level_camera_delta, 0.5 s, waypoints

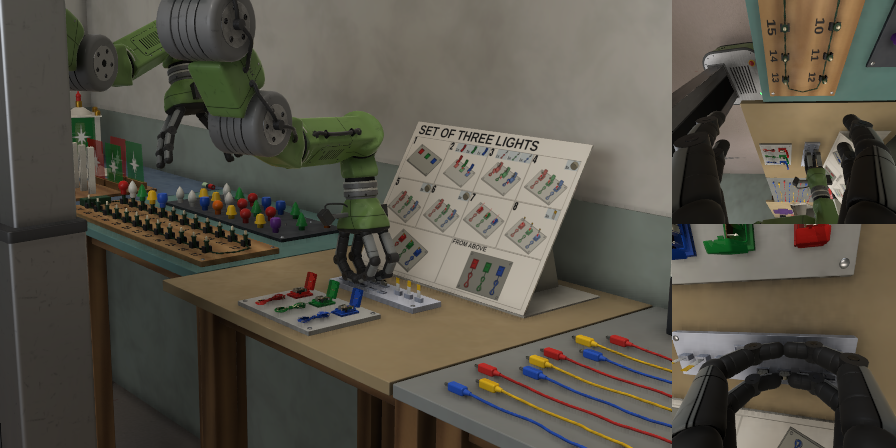R 54 476 1691, 7 99 -15, -61 16 78, 0, tips 18 -6 131, 18 7 131, -18 11 131, -18 -11 131. L -264 289 1929, 21 93 -31, 82 1 57, 126, tips 18 74 147, 18 -74 147, -18 -74 147, -18 74 147. Base. Camera 489, 0 21 98, 100 0 0

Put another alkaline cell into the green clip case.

R500493500t500499499i500498498m500495499r500505499 L500500500 B500500500
